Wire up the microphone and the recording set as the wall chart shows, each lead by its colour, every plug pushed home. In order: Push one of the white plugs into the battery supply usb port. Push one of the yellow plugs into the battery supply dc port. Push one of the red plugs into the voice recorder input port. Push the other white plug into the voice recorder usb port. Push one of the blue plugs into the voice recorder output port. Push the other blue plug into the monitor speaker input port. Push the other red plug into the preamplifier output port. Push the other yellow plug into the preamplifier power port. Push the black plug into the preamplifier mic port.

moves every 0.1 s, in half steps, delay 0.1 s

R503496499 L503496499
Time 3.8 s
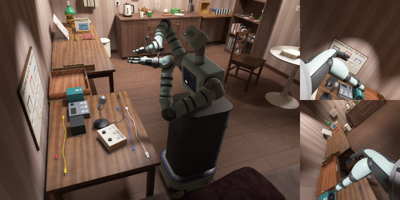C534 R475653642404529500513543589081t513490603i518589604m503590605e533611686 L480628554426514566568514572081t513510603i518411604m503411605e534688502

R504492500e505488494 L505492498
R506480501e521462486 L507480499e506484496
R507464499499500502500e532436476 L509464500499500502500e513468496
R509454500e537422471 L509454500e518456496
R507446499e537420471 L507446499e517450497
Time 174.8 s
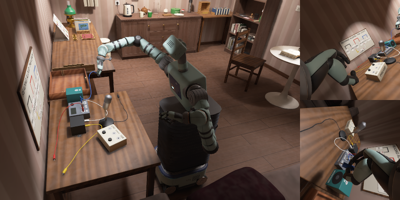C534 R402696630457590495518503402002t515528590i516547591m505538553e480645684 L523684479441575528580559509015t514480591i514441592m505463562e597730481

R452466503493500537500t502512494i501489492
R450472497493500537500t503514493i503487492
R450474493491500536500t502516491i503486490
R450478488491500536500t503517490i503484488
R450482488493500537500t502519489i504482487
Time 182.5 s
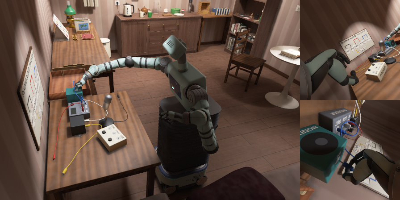C534 R361714613410540482517493402002t516528591i516547591m505538552e464683666 L523684479441575528580559509015t514480591i514441592m505463562e597730481

R504504502
R505500503
R506498505
R503498499
R498498495
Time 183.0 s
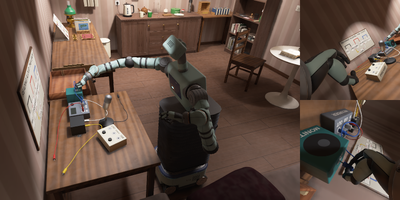C534 R362715613410540482517493402002t516528591i516547591m505538552e464684666 L523684479441575528580559509015t514480591i514441592m505463562e597730481

R501498498
R505498503
R505500503
hold
R504500502
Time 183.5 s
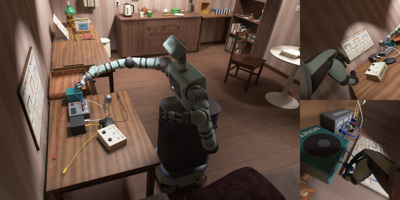C534 R361715613410540482517493402002t516528591i516547591m505538552e464684666 L523684479441575528580559509015t514480591i514441592m505463562e597730481

Rt500508496i502491495m500500501
Rt500511495i502490494
Rt500513494i502488492
Rt501514492i501485489
Rt502516491i503484488
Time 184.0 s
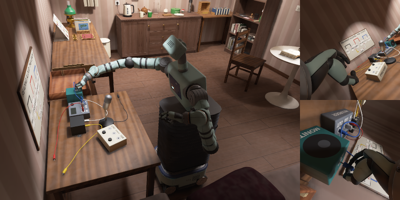C534 R362716612410540482517493402001t515529590i516547591m505538553e464684666 L523684479441575528580559510015t514480591i514441592m505463562e597730481

Rt502512494i503487491
Rt501507497i502491494m500500499
hold
R504498500
R506500501t500509496i499488492
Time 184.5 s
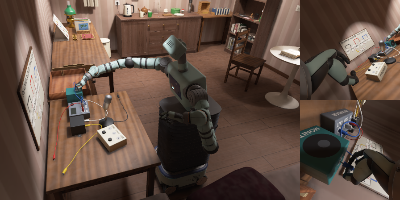C534 R362715612410540482517493402002t516529590i519548592m505538552e464684666 L523684479441575528580559509015t514480591i514441592m505463562e597730481

R504508504t501512494i499486490m500500501
R504514506t501514494i499485489
R504520504t502515492i501483487
R503520504t503517491i503482486
R503522504t505517490i504481485
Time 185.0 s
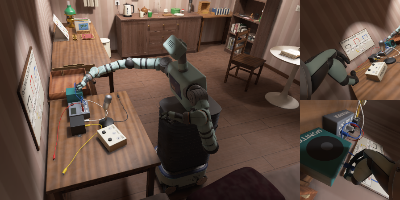C534 R362718612410540482517493402001t513530590i516548591m505538553e464685666 L524684479441575528580559509015t514480591i514441592m505463562e597730481

R502526505501500498500
R499524506t505518489i504482487
R499520506
R502512505
R503506504
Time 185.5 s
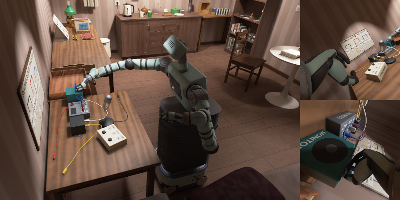C534 R362720613410541482517493402000t512530589i515548591m505538553e464687665 L523684479441575528580559510015t514480591i514441592m505463562e597730481

R501496503
R502488501
R502486501
hold
hold
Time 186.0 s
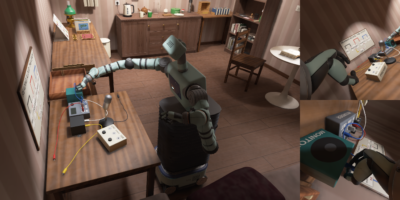C534 R362720613411541482516493402000t514530589i516548591m505538553e464686666 L523684479441576528580559509015t514480591i514441592m505463562e597730481

hold
R506494501
hold
hold
hold
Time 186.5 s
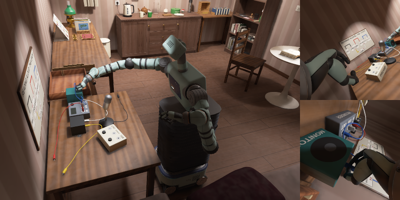C534 R362719613410541482517493402001t514530590i516548591m505538553e464686666 L523684479441576528580559509015t514480591i514441592m505463562e597730481

Rt502515490i503484489
Rt501507496i501493496
Rt500499500i500500501
Rt500499500i500501500
R504496502t500499500i500502500
Rt500498500i500502499
Rt500495501i500504499
Rt500491500i499509499m500499504
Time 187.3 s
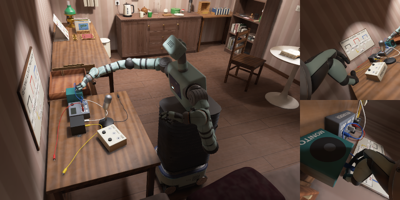C534 R362719613410541482517493402005t514527590i516551592m505538553e464686666 L523684479441575528580559509015t514480591i514441592m505463562e597730481

Rt500494500i499507500m500498506
Rt500497500m500499507
Rm500500505
Rm500501504
Rm500500502
